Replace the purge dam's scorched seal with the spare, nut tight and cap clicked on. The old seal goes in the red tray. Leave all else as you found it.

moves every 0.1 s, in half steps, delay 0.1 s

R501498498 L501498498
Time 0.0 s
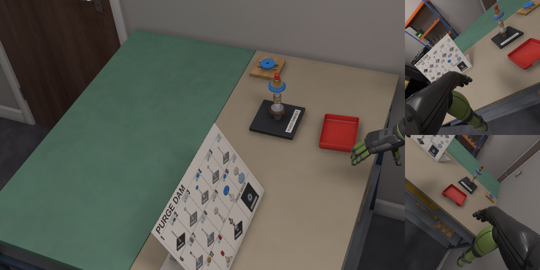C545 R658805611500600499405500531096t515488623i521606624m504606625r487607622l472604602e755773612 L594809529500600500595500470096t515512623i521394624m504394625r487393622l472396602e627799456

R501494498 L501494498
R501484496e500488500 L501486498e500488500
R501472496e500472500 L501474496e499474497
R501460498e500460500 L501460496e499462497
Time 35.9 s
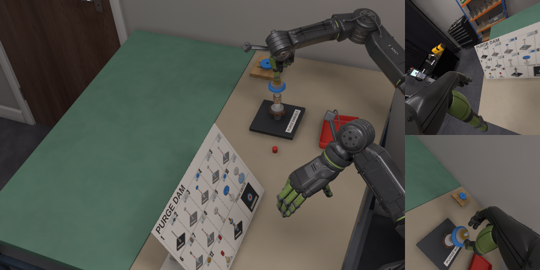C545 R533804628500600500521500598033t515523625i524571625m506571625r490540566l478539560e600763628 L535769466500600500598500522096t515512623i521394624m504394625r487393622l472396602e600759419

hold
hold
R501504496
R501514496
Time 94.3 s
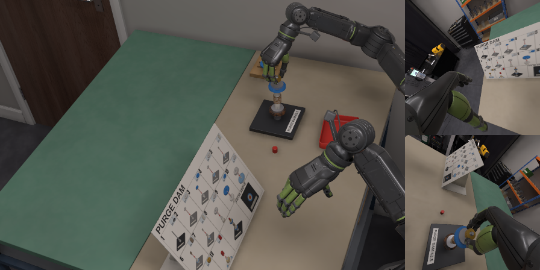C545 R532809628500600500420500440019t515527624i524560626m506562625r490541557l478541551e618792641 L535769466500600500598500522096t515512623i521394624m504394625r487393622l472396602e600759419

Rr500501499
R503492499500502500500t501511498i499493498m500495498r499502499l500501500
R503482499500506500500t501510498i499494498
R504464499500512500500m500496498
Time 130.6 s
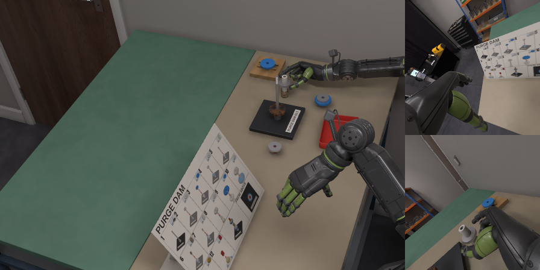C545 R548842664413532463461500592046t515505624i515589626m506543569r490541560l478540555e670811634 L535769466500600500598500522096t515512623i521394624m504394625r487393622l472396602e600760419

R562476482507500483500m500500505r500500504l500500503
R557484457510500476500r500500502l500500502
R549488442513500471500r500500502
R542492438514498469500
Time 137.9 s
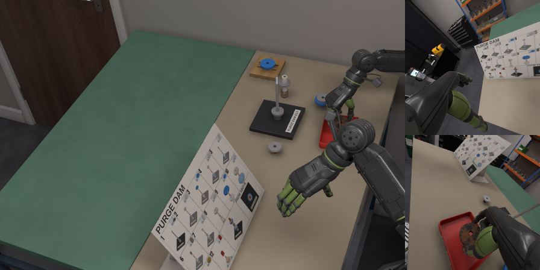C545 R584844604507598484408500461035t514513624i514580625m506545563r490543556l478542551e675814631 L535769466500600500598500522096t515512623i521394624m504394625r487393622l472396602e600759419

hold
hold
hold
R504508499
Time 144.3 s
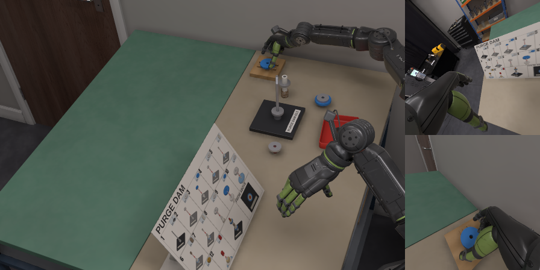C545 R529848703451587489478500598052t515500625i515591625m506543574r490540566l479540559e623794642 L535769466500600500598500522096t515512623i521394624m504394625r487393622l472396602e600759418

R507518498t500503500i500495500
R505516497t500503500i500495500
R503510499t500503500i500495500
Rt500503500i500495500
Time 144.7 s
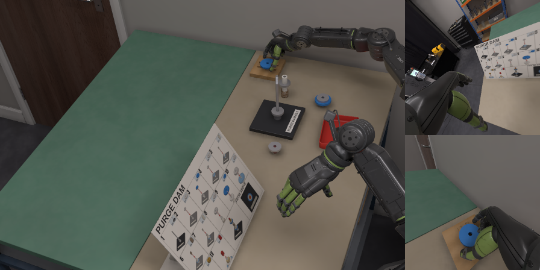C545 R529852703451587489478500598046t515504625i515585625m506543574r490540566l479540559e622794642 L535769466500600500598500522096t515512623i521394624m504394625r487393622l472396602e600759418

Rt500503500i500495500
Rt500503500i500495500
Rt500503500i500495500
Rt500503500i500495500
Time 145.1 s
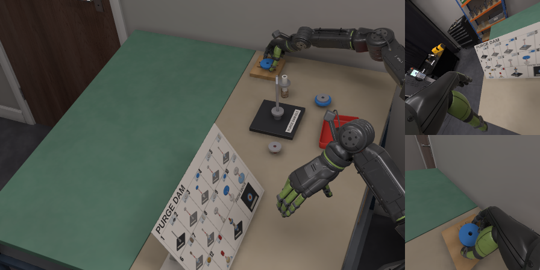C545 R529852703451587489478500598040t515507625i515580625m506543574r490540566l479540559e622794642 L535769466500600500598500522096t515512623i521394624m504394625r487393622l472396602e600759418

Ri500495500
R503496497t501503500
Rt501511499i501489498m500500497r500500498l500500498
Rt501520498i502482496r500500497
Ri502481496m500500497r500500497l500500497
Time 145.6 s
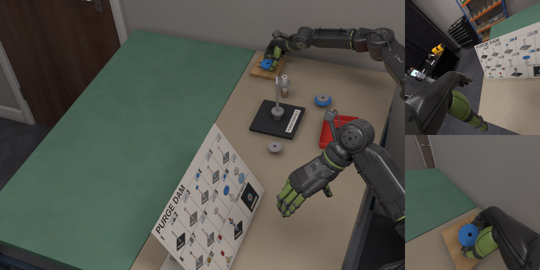C545 R529852703451587489478500598036t515508624i515576625m506543572r490540564l479540558e622794642 L535769466500600500598500522096t515512623i521394624m504394625r487393622l472396602e600759418

R503494497t501523498i503479496m500500497r500500497
R503486497m500500497r500500497l501500498
R504474495m500500497r500500497l501501498
R504456489m500500497r500500497l500501498
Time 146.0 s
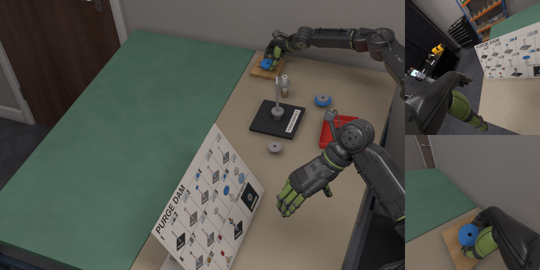C545 R530850703451587489478500598036t515509625i516576625m506543569r490540561l479540556e623794642 L535769466500600500598500522096t515512623i521394624m504394625r487393622l472396602e600759418

R505438478499498502500
R507430458499496502500t501522497m500500497r500501497l500500498e539514504
R511432438500494500500e545520504
R513434424500492500500i501479495m500501498l500501498
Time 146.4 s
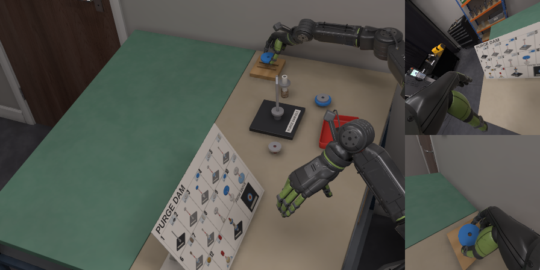C545 R531836695451586488476500597036t515509625i516576625m506543565r490541557l479540553e631797643 L535769466500600500598500522096t515512623i521394624m504394625r487393622l472396602e600760418

R513436418500492500500
R514436416498492499500m500501499r499501499l500501499
R512438414498492499500
R512438414500490500500
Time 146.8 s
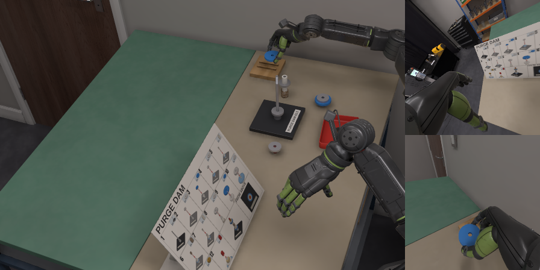C545 R534824680452586486472500596036t515509624i515576625m506545563r490542556l478542551e639798643 L535769466500600500598500522096t515512623i521394624m504394625r487393622l472396602e600760419

R512438414500490500500e511504499
R512438414498492499500e498506499
R512440416498492499500
R508444413498490499500
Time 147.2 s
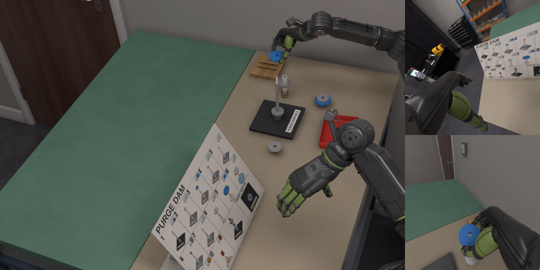C545 R537811662452586484467499594036t515509624i515576625m506545563r490542556l478542551e640799643 L535769466500600500598500522096t515512623i521394624m504394625r487393622l472396602e600759419

R505450411
R496466417498494499500
R490486426
R488498446
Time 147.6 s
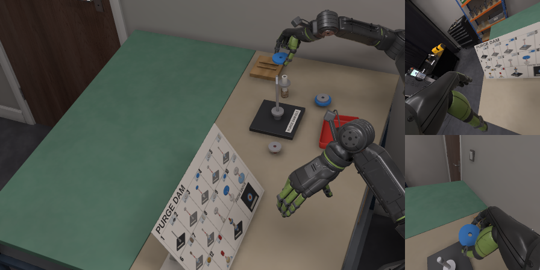C545 R537803645453586482463499593036t515509624i515576625m506545563r490542556l478542551e636797644 L535769466500600500598500522096t515512623i521394624m504394625r487393622l472396602e600759419

R491500468
R497500484
hold
R503496497
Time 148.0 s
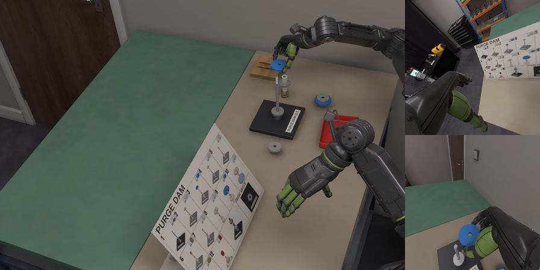C545 R535803639453586481462500593036t515509624i515576625m506545563r490542556l478542551e634796644 L535769466500600500598500522096t515512623i521394624m504394625r487393622l472396602e600759419

hold
Rt500520498i503480496r500501499
Rt500518499i503482497
Rt500516498i502484497
Rt500515499i501485498r500501500
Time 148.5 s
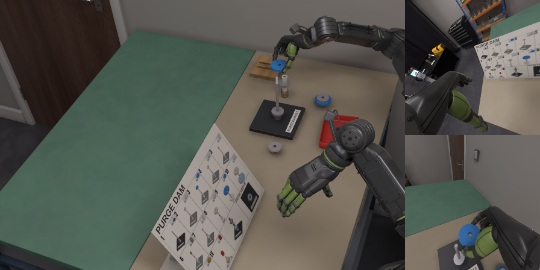C545 R535803638453586481462500593037t514509625i516576625m506545563r490542556l478542551e634796644 L535769466500600500598500522096t515512623i521394624m504394625r487393622l472396602e600759419

Ri501486498
Rt501514499
hold
Rt501513499i501487497
Ri501487498
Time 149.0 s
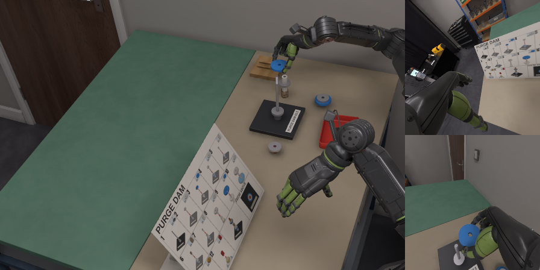C545 R535803638453586481462500593037t514508624i515576625m506545563r490543556l478542551e634796644 L535769466500600500598500522096t515512623i521394624m504394625r487393622l472396602e600759419

hold
Ri501488498
hold
R504498499
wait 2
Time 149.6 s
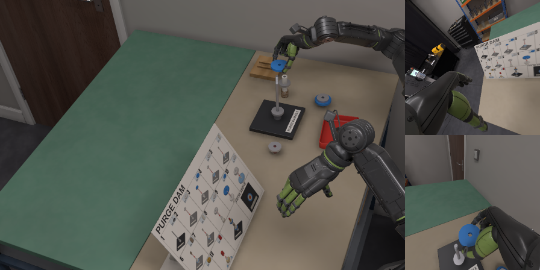C545 R536803639453586481462500593037t514508624i515576625m506545563r490543556l478542551e635796644 L535769466500600500598500522096t515512623i521394624m504394625r487393622l472396602e600759419

hold
R499496491
R495496482
R494498473501498498500
R493498469
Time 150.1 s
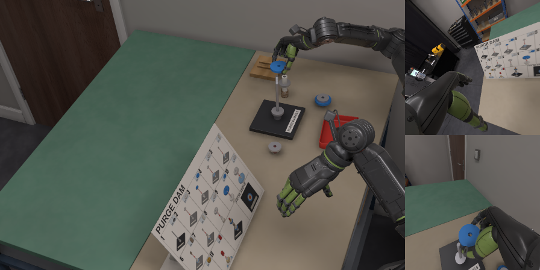C545 R534803635454587481461500592037t514508624i515576625m506545563r490543556l478542551e633796644 L535769466500600500598500522096t515512623i521394624m504394625r487393622l472396602e600759419

R493498469500500500500
R494500471
R496502480
R498504487
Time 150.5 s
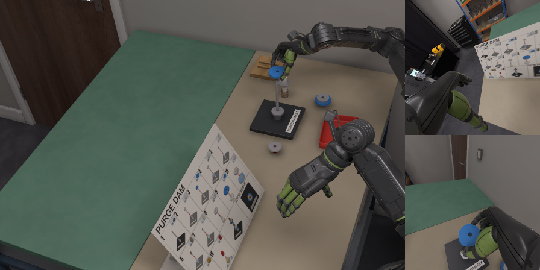C545 R533804630454587481462500592037t514508624i515576625m506545563r490543556l478542551e630794643 L535769466500600500598500522096t515512623i521394624m504394625r487393622l472396602e600759419

R500504492
R503504497
R503506499t502513499
R503506499
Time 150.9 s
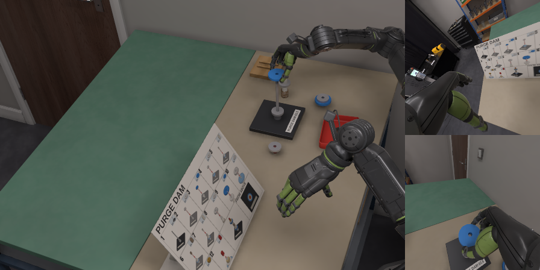C545 R532806629454587481462500592037t515508624i515576625m506545563r490543556l478542551e630794643 L535769466500600500598500522096t515512623i521394624m504394625r487393622l472396602e600759419

R503504499
hold
hold
R503496497
R503498497
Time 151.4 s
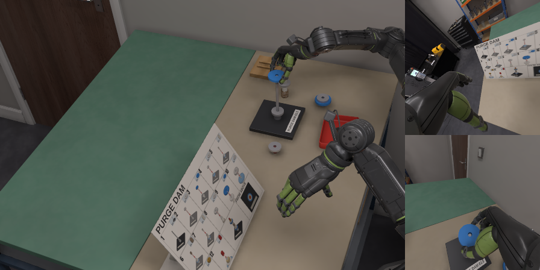C545 R532807629454587481462500592037t516508624i515576625m506545563r490543556l478542551e631795643 L535769466500600500598500522096t515512623i521394624m504394625r487393622l472396602e600759419

R503510499
R503522499
R503526499e510508501
R503526499e507512498
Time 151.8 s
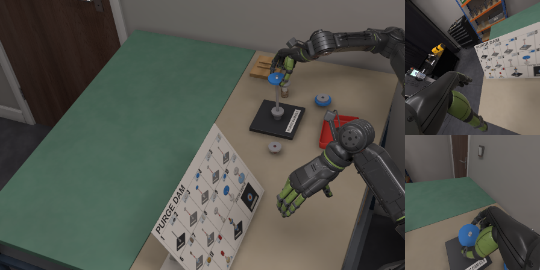C545 R532812629454587481462500592037t516508624i515576625m506545563r490543556l478542551e632795643 L535770466500600500598500522096t515512623i521394624m504394625r487393622l472396602e600760419

R503520499e506510500
R501510498e504498501
hold
Rt499513499
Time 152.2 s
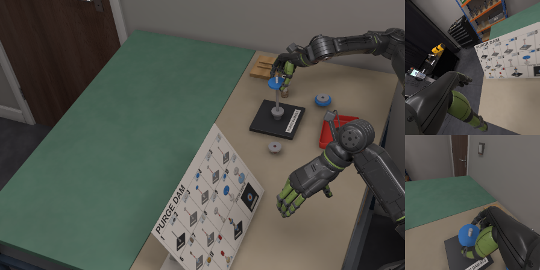C545 R532815629454587481462500592037t516508624i515576625m506545563r490543556l478542551e633796644 L535770466500600500598500522096t515512623i521394624m504394625r487393622l472396602e600760419

hold
hold
R503510499
R504528499
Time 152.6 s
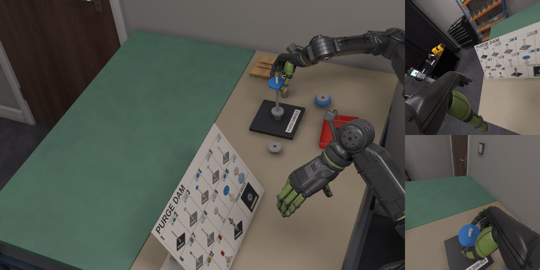C545 R532815629454587481461500592037t514508624i515576625m506545563r490543556l478542551e633796644 L535769466500600500598500522096t515512623i521394624m504394625r487393622l472396602e600760419

R504550499
R505566497
R504576499t502513500
R503576499
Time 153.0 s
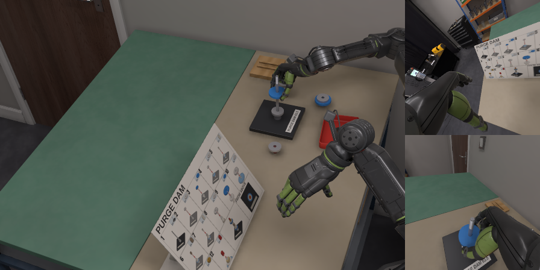C545 R533832629454587480461500592037t515508624i515576625m506545563r490543556l478542551e636796644 L535769466500600500598500522096t515512623i521394624m504394625r487393622l472396602e600760419

R503572499e503504499
R505564497
R504544499
R504526499
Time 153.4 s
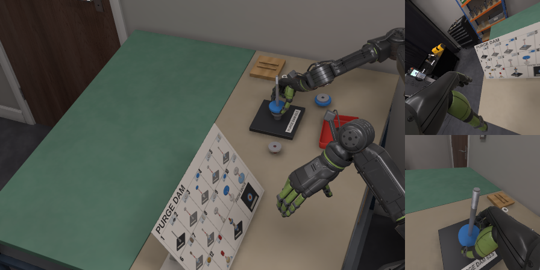C545 R533843629454586480461500592037t516508624i515576625m506545563r490543556l478542551e637796644 L535769466500600500598500522096t515512623i521394624m504394625r487393622l472396602e600760419

R503510499t499513499
hold
hold
hold
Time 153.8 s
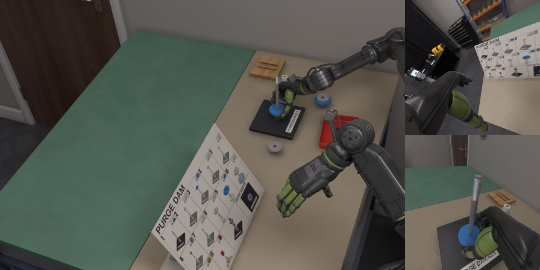C545 R533845629454587480461500592037t515508624i515576625m506545563r490543556l478542551e637796644 L535769466500600500598500522096t515512623i521394624m504394625r487393622l472396602e600760419

R503496499502500501500t500507500i501494499
Rt501500500i500500501
Rt500498500i500502500
R504496499500498500500t500496500i500504500
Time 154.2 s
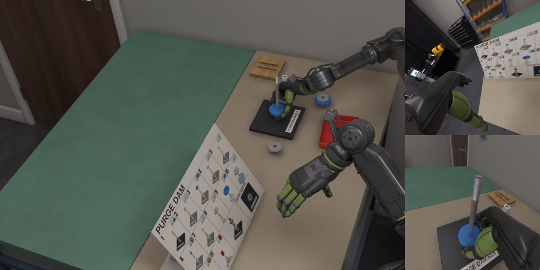C545 R533845629454587481461500592040t516506624i515578626m506545563r490543556l478542551e636796644 L535769466500600500598500522096t515512623i521394624m504394625r487393622l472396602e600760419

R510492501t500494500i500510499m500499503r500499502l500499501
R521486507t500496500m500500506r500497503l500500503
R544476514t500502500i500506500m500499507r500499505l500499504
R564468524t500504500m500500506r500499503e574514492
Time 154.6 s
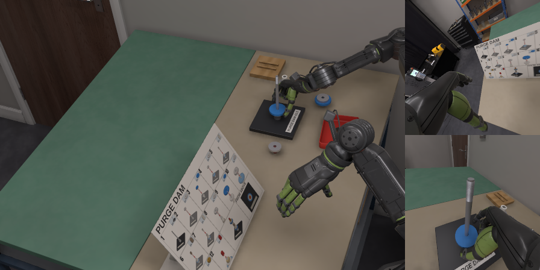C545 R537843631454587481461500592048t515502624i515587625m506544569r490541559l478541554e643797644 L535769466500600500598500522096t515512623i521394624m504394625r487393622l472396602e600760419

R563454532m500500505r500500502l501498504e571514488
R547442538r500500502e558512489
R523436547r500500502l501499503
R501434559r500500502
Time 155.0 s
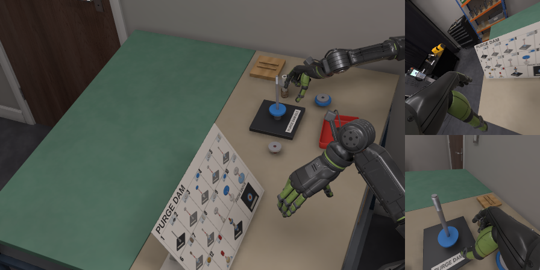C545 R547830642454586480461500592045t515505624i515588625m506544574r490541563l479539558e655799642 L535769466500600500598500522096t515512623i521394624m504394625r487393622l472396602e600759419

R489456574r500500502l500500502
R485476583500502500500r500500502l500500501
R488498578r500500502e484500503
R493516563e491508501
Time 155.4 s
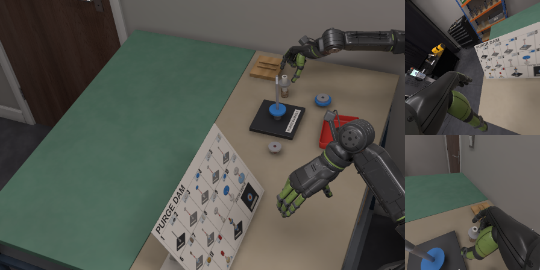C545 R543827659454587480461501592045t515506624i515588625m506544574r490541565l479539560e652798642 L535769466500600500598500522096t515512623i521394624m504394625r487393622l472396602e600759419

R497540537
R498556512
R502554501
R503534499
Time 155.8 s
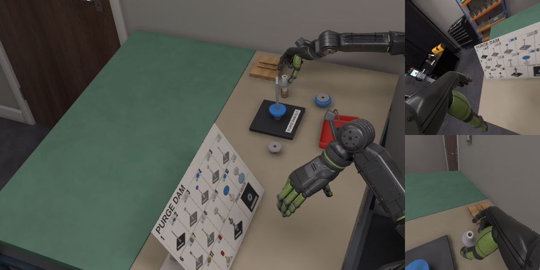C545 R543837662454587480461500592045t515506624i515588625m506544574r490541565l479539560e652799642 L535769466500600500598500522096t515512623i521394624m504394625r487393622l472396602e600759419

R503514499
R503504499
hold
hold
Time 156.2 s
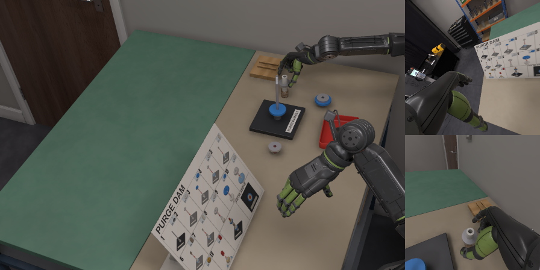C545 R543839662454587481461500592045t515506624i515588625m506544574r490541565l479539560e652799642 L535769466500600500598500522096t515512623i521394624m504394625r487393622l472396602e600759419

hold
R501502498t500504500i500495500
R500508500
R500516500t500504500i500495500
R502518501t500504500i500495500
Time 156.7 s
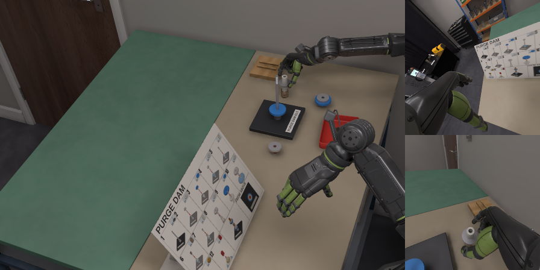C545 R542842662454587481461500592038t515510624i515582625m506544574r490541565l479539560e652799642 L535769466500600500598500522096t515512623i521394624m504394625r487393622l472396602e600759419

R503514499t500504500i500495500
R503510499t500504500i500495500
Rt500504500i500495500
Rt500504500i500495500
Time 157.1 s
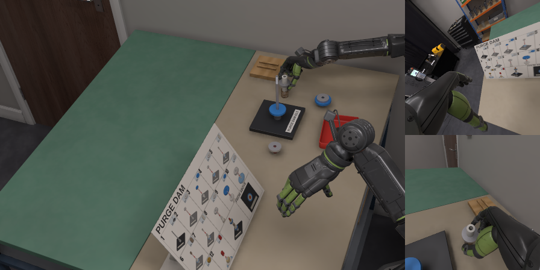C545 R542844662454587481461500592031t515514624i515576625m506544574r490541565l479539560e652799642 L535769466500600500598500522096t515512623i521394624m504394625r487393622l472396602e600759419

Rt500504500i500495500
Rt500504500i500495500
Rt500504500i500495500
Rt500503500i500497500
Rt500510499i501490498m500500498r500500499l500500498
Rt501518496i502483495m500500497r500500497l501500497
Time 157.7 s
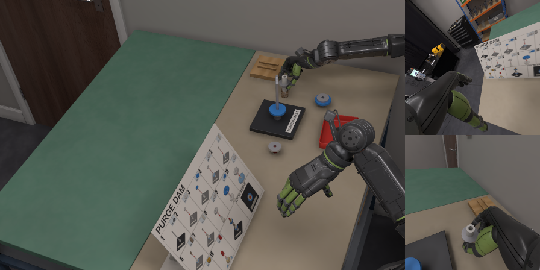C545 R542844662454587481461500592025t515518625i515572626m506544573r490541565l478539559e652799642 L535769466500600500598500522096t515512623i521394624m504394625r487393622l472396602e600759419

Rt501520495i502480494m500500497
Rt502522495i503479494m500500497r500500497l501501497
Ri503480495m500500497r500500497
R503486499m500500497l500500498
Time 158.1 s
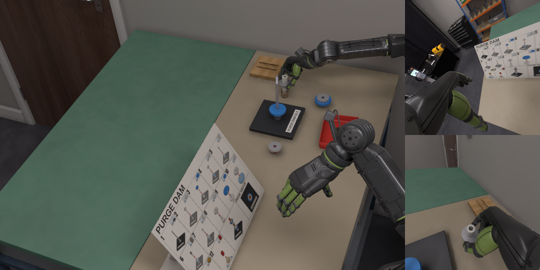C545 R542844662454587481461500592023t515519624i516571625m506544569r490541561l479540555e652799642 L535769466500600500598500522096t515512623i521394624m504394625r487393622l472396602e600759419

R501472496m500500497r500500497l500500498
R502452492
R500432487i502479494m500500497r500501497l500501498e496502501
R498416472e491504501
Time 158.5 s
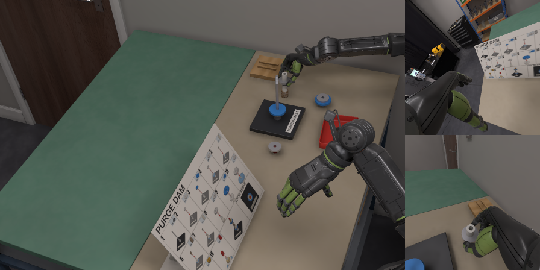C545 R542835661454587481462500592023t515519624i516571625m507544566r490541558l479540553e652799642 L535769466500600500598500522096t515512623i521394624m504394625r487393622l472396602e600759419

R496408459
R496408451m500501498r499501499l500501499
R496410446
R494412446
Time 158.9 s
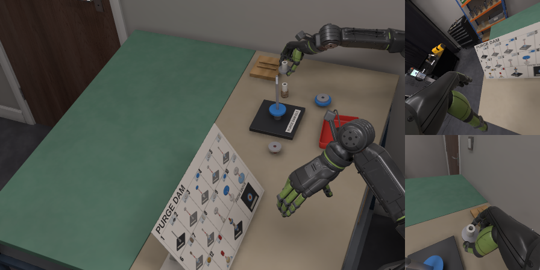C545 R542816652454587481462500592024t515519624i515571625m507545563r490542557l478541552e648797643 L535769466500600500598500522096t515512623i521394624m504394625r487393622l472396602e600759418

R492420445
R486442443
R479466445
R482486457
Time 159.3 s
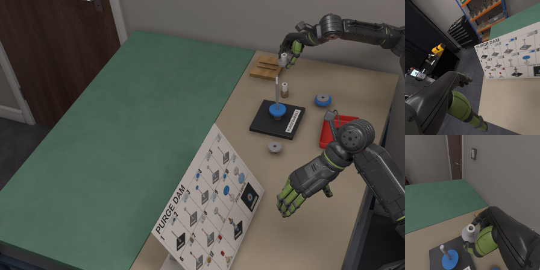C545 R539804641454587481462500592024t515519624i515571625m507545563r490542557l478542551e639794644 L535769466500600500598500522096t515512623i521394624m504394625r487393622l472396602e600759419

R488496471
R497498484
R502498494
hold
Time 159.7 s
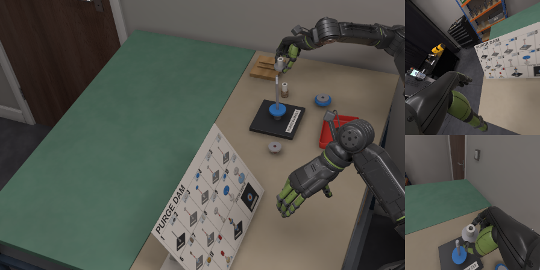C545 R537803636454587481462500592024t515519624i515571625m507545563r490542557l478542551e636794644 L535769466500600500598500522096t515512623i521394624m504394625r487393622l472396602e600759419

hold
Rt502520496i502481495r500501499
Rt502518497i502483496
Rt502516497i502484496
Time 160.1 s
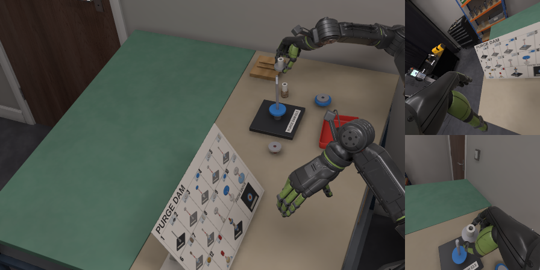C545 R537803636454587481462500592024t515519624i515571625m507545563r490543556l478542551e636794644 L535769466500600500598500522096t515512623i521394624m504394625r487393622l472396602e600759419

Rt502515497i502485496
Rt502514498
Ri501486497
Ri501487497
Rt500514498
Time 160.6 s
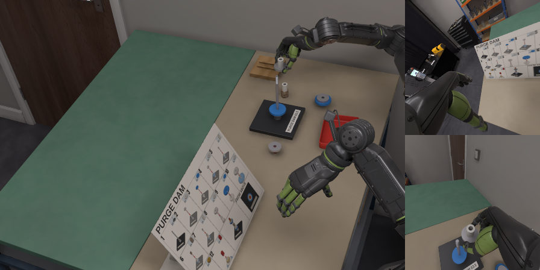C545 R537803636454587481462500592024t516518625i515571625m507545563r490543556l478542551e636794644 L535769466500600500598500522096t515512623i521394624m504394625r487393622l472396602e600759419

Rt500513498
R500496492i502488498
R496496486
R490498478
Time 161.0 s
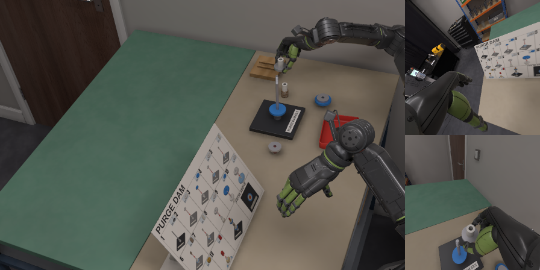C545 R536803635454587481462500592025t515518625i515571625m507545563r490543556l478542551e635793644 L535769466500600500598500522096t515512623i521394624m504394625r487393622l472396602e600759419

R487498473
R490500472
R493500477
R497502484
